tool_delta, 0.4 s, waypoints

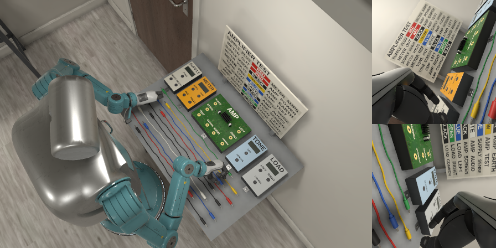R 147 1244 234, 40 78 -47, 79 -4 62, 10, tips 15 29 125, 16 63 125, 6 44 75. L -132 1245 616, 35 84 43, -88 44 -16, 10, tips 15 -29 125, 16 -63 125, 6 -44 75. Base. Camera 1348, 0 93 36, 100 0 0

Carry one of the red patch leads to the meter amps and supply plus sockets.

R494495530502488500495t500501500i499498500m500500499 L525504512484474496495t500499500i499502500m500500499 B500500500
